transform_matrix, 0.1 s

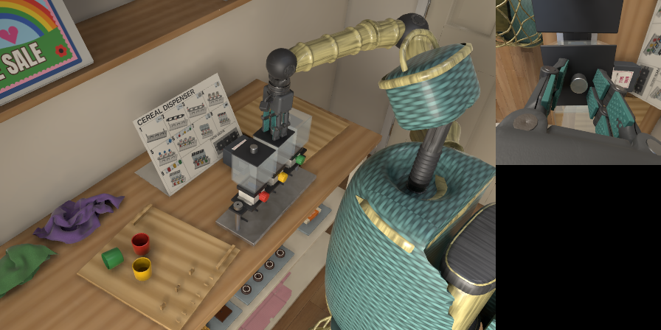R 557 -99 329, 2 0 -100, 99 -12 2, 40. Base. Camera -203 785 1229, 52 -53 -67, -69 -72 3
matrix: 0.118 0.993 0.016 0.557 0.993 -0.118 0.001 -0.099 0.003 0.016 -1.000 0.329; gripper: 0.040
base: 0.000 0.000 0.000

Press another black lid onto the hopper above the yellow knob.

matrix: 0.118 0.993 0.017 0.558 0.993 -0.118 0.002 -0.102 0.004 0.016 -1.000 0.346
base: 0.000 0.000 0.001
